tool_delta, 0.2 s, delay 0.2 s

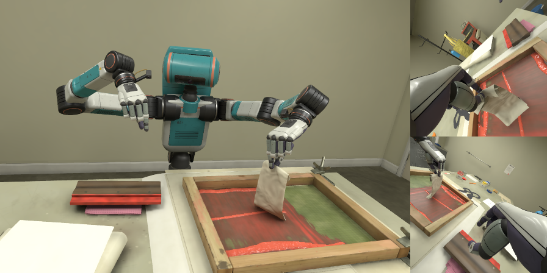R -157 296 874, 24 96 -11, 40 -21 -89, 21, tips 15 20 122, 15 75 123, 6 36 87, -9 31 78, -18 33 70. L 232 340 772, -2 96 -26, 81 17 56, 0, tips 16 -46 120, 18 -60 122, 7 -33 71, -8 -28 64, -17 -31 56. Camera 504, 3 34 94, 100 -10 0

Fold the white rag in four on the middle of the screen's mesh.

R501500500500500500501t500500500i500500500m500500500r500500500l500500500 L493540468490500502500t500488494i501516495m500500499r500500499l500500501
